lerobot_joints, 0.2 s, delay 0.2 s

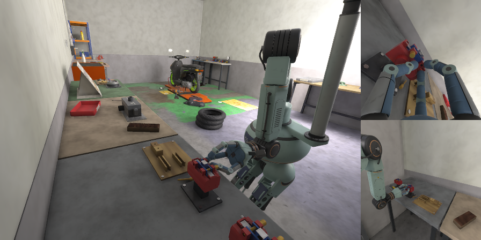R joints -47 48 127 32 -95 56, 454 334 109, 97 26 4, 20 -84 50, 15, tips 0 -15 146, 14 8 147, -14 8 146. Torso joints 285. Base. Camera 658 754 428, -21 -90 -38, -98 21 4
{"j1.pos": -47.1, "j2.pos": 48.3, "j3.pos": 127.3, "j4.pos": 31.8, "j5.pos": -95.4, "j6.pos": 55.8, "grip.pos": 11, "thumb_x.pos": 0.0, "thumb_y.pos": -15.0, "thumb_z.pos": 146.1, "index_x.pos": 13.8, "index_y.pos": 7.7, "index_z.pos": 146.7, "middle_x.pos": -14.1, "middle_y.pos": 8.4, "middle_z.pos": 146.5, "t1.pos": 285.2, "forward.pos": 0.0, "left.pos": 0.0, "turn_left.pos": 0.0}

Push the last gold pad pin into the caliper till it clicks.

{"j1.pos": -47.4, "j2.pos": 47.2, "j3.pos": 129.9, "j4.pos": 31.7, "j5.pos": -95.4, "j6.pos": 56.6, "grip.pos": 12, "thumb_x.pos": 0.0, "thumb_y.pos": -17.0, "thumb_z.pos": 147.1, "index_x.pos": 13.6, "index_y.pos": 7.4, "index_z.pos": 146.8, "middle_x.pos": -14.0, "middle_y.pos": 8.9, "middle_z.pos": 147.2, "t1.pos": 285.2, "forward.pos": 0.1, "left.pos": 0.0, "turn_left.pos": 0.0}
